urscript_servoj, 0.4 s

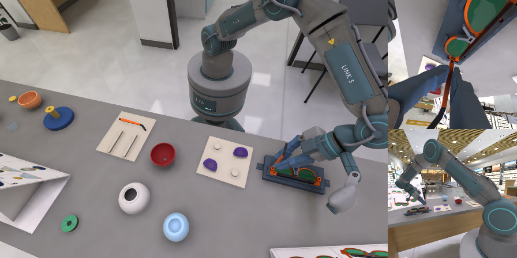R joints -60 42 78 -31 81 132, 429 438 74, 31 -50 -81, 87 49 2, 8. Torso joints 108. Base. Camera 761 366 644, -45 -33 -83, -54 84 -5
servoj([-1.0495, 0.7358, 1.3537, -0.5484, 1.4117, 2.3044])
rq_move(231)
set_torso([0.108])
set_base([0.000, 0.000, 0.0000])

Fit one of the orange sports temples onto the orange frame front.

servoj([-1.0474, 0.7262, 1.3557, -0.5413, 1.4102, 2.2963])
rq_move(255)
set_base([0.000, 0.000, 0.0002])
